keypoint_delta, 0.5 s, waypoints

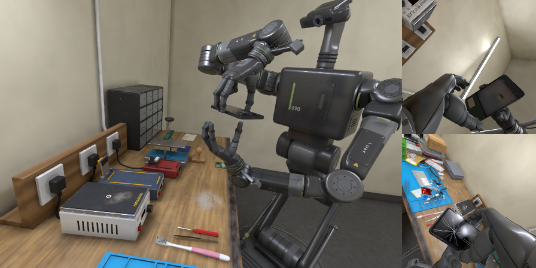R 104 94 562, -3 100 3, -91 -1 -41, 70, tips 15 3 124, 24 89 125, 6 89 125, -10 43 56, -22 42 51. L 91 159 594, 0 -100 -1, 92 0 40, 89, tips 15 5 125, 21 -99 125, 4 -99 125, -12 -100 122, -27 -97 106. Camera 431, 3 31 95, 100 -9 0

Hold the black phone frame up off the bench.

R500500500487500494514500506t501518500i499491500m500490499r500500500l501499501 L504453490500501516492500512t500500500i500500500m500500500r500499500l500500500
